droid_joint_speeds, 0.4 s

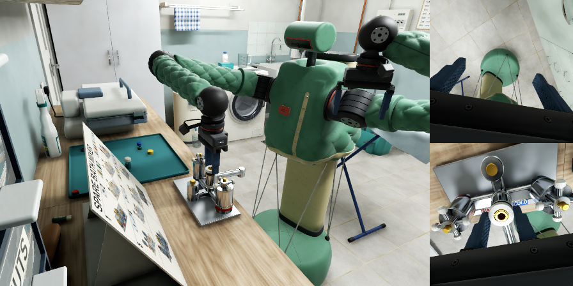R joints 106 21 -98 100 -75 85 -86, 721 79 971, 0 0 -100, -29 -96 0, 38. L joints 131 78 -90 136 -54 110 -85, 416 362 1157, -1 0 -100, 50 -86 0, 110. Torso joints 528. Base. Camera 1226 622 1384, -63 -66 -41, -73 68 2

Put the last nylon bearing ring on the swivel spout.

[-0.03, 0.00, -0.02, 0.01, -0.03, -0.02, 0.01, 1.00, 0.00, 0.00, 0.00, 0.00, 0.00, 0.00, 0.00, 0.00, 0.000, 0.000, 0.000, 0.000]
